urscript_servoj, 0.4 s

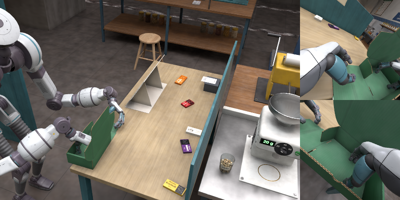R joints 57 34 -50 121 22 -82 44, 629 -44 803, 0 2 -100, 96 26 0, 73, tips 20 11 153, 30 105 155, 6 105 154. L joints 30 13 16 104 72 -74 15, 658 220 822, -1 -90 -44, -100 0 3, 42, tips 22 -27 153, 29 -89 154, 6 -89 154. Torso joints 441. Base. Camera 1396 -1086 2135, -27 75 -60, 93 36 3
servoj([0.9993, 0.6008, -0.8652, 2.1159, 0.3892, -1.4331, 0.7671]) # right
rq_move(99) # right
set_thumb([0.020, 0.011, 0.153]) # right
set_index([0.030, 0.105, 0.155]) # right
set_middle([0.006, 0.105, 0.154]) # right
servoj([0.5261, 0.2288, 0.2754, 1.8193, 1.2535, -1.3001, 0.2596]) # left
rq_move(166) # left
set_thumb([0.022, -0.027, 0.153]) # left
set_index([0.029, -0.089, 0.154]) # left
set_middle([0.006, -0.089, 0.154]) # left
set_torso([0.441])
set_base([0.000, 0.000, 0.0000])

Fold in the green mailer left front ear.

servoj([0.9877, 0.6019, -0.8723, 2.1135, 0.3654, -1.4157, 0.7714]) # right
rq_move(96) # right
set_thumb([0.021, 0.011, 0.153]) # right
set_middle([0.006, 0.106, 0.154]) # right
servoj([0.2592, 0.2217, 0.3313, 2.0267, 1.3978, -1.1515, 0.1009]) # left
set_index([0.029, -0.090, 0.155]) # left
set_middle([0.006, -0.090, 0.154]) # left
set_base([0.000, 0.000, 0.0001])
